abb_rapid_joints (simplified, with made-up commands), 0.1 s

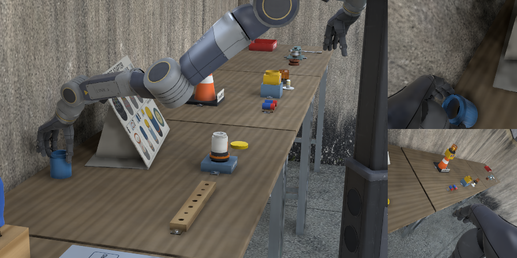R joints 43 66 -66 112 43 -98 49, 495 -162 1191, 0 0 -100, 100 0 0, 96, tips 15 -12 123, 21 106 124, 4 106 125, -13 107 122, -28 104 102. L joints 75 54 -61 36 59 -40 -20, 456 680 920, 0 0 -100, -87 -50 0, 62, tips 15 -11 125, 21 -87 125, 4 -88 125, -12 -91 122, -28 -92 108. Torso joints 751. Base. Camera -1305 765 1494, 93 -25 -27, -25 -97 1
T_ROB_R: MoveAbsJ [43.2,66.4,-65.6,112.2,43.1,-97.9,49.0], v10, fine, tool0;
T_ROB_R: g_MoveTo 96.0;
T_ROB_R: Set_thumb [14.9,-12.0,123.1];
T_ROB_R: Set_index [21.1,105.6,124.2];
T_ROB_R: Set_middle [3.9,106.3,125.3];
T_ROB_R: Set_ring [-12.6,106.7,121.6];
T_ROB_R: Set_little [-28.2,104.3,102.2];
T_ROB_L: MoveAbsJ [75.4,53.9,-60.5,36.5,58.6,-40.4,-20.2], v10, fine, tool0;
T_ROB_L: g_MoveTo 61.7;
T_ROB_L: Set_thumb [15.3,-10.9,124.6];
T_ROB_L: Set_index [20.8,-86.9,125.4];
T_ROB_L: Set_middle [4.4,-88.3,124.9];
T_ROB_L: Set_ring [-12.2,-90.8,121.9];
T_ROB_L: Set_little [-27.7,-92.2,108.2];
Set_torso [750.8];
Set_base [0.0,0.0,0.0];

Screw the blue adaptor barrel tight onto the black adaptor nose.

T_ROB_R: MoveAbsJ [43.3,66.4,-65.6,112.3,43.1,-98.0,49.1], v10, fine, tool0;
T_ROB_L: MoveAbsJ [74.6,53.5,-60.0,34.7,59.3,-39.2,-21.6], v100, fine, tool0;
T_ROB_L: g_MoveTo 71.5;
T_ROB_L: Set_thumb [15.0,-3.6,124.5];
T_ROB_L: Set_index [21.2,-90.7,125.5];
T_ROB_L: Set_middle [4.4,-90.4,124.9];
T_ROB_L: Set_ring [-12.2,-90.5,121.9];
T_ROB_L: Set_little [-27.7,-92.7,108.3];
Set_base [0.0,-0.2,0.0];
